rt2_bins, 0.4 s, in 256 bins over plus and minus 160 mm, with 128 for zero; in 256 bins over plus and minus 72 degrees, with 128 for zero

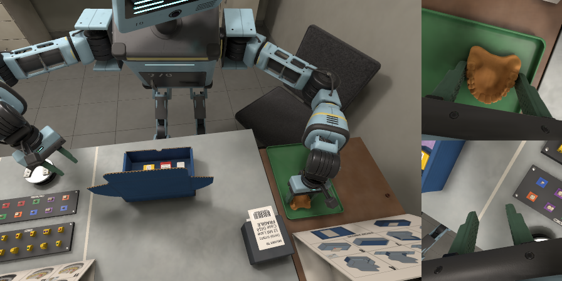R 515 -305 957, 9 28 -95, 76 -64 -12, 40. L 603 434 841, 14 2 -99, 9 -100 -1, 68. Base. Camera 848 93 1607, -54 6 -84, 5 100 4

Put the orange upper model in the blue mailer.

0 128 128 128 128 128 128 162 116 100 179 128 128 128 156 128 128 128
